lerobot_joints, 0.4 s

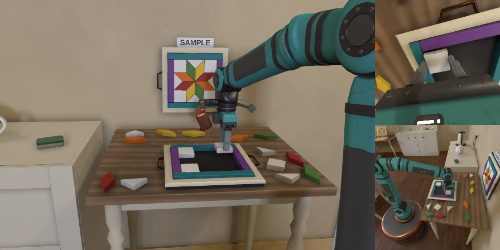R joints 8 2 108 0 69 -80, 655 -84 57, 0 0 -100, -95 32 0, 53. Base. Camera -121 414 424, 86 -39 -31, -41 -91 1
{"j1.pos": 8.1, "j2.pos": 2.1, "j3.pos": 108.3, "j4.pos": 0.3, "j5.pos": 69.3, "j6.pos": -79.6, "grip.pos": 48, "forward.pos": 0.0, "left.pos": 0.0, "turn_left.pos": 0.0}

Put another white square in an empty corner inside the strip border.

{"j1.pos": 8.6, "j2.pos": 2.9, "j3.pos": 108.7, "j4.pos": 0.3, "j5.pos": 68.2, "j6.pos": -80.1, "grip.pos": 39, "forward.pos": 0.0, "left.pos": 0.0, "turn_left.pos": 0.0}
